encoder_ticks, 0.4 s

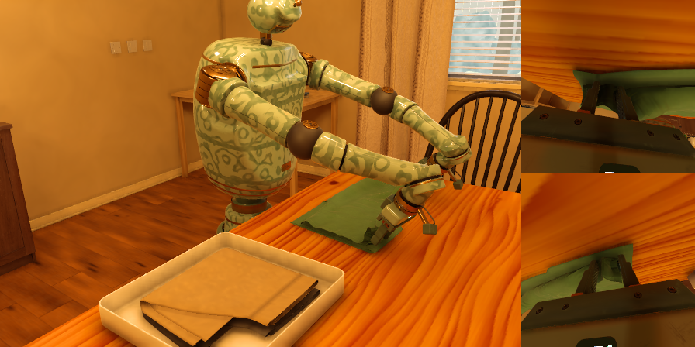R joints 79 11 -84 35 137 -123 79, 536 -166 790, -49 11 -86, -23 -97 0, 36. L joints 83 10 -106 34 154 -134 59, 499 218 789, -63 16 -76, -25 -97 1, 31. Torso joints 282. Base. Camera 875 -1209 1332, -53 78 -32, 83 55 -3
2950,2178,1089,2441,3612,652,2943,36,2994,2164,837,2436,3795,527,2720,31,282,0,0,2048

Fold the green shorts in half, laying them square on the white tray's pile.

2964,2257,1090,2573,3558,708,2961,47,3026,2232,862,2541,3708,622,2695,46,282,0,0,2048
